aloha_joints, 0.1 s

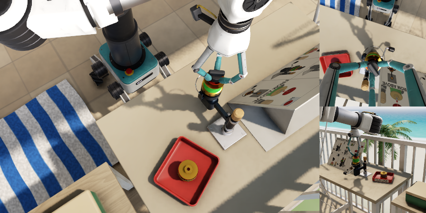R joints 72 21 -80 96 74 -95 -1, 575 -5 206, 0 0 -100, 28 96 0, 23, tips 0 -17 198, 15 11 198, -16 7 198. Torso joints 498. Camera 761 -292 796, -32 19 -93, 60 80 -4
[1.260, 0.373, -1.403, 1.682, 1.286, -1.653, -0.013, 0.13, 0.000, -0.017, 0.198, 0.015, 0.011, 0.198, -0.016, 0.007, 0.198, 0.498]

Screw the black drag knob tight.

[1.260, 0.373, -1.402, 1.689, 1.279, -1.655, 0.080, 0.14, 0.000, 0.008, 0.188, -0.017, -0.011, 0.181, 0.019, -0.009, 0.181, 0.499]
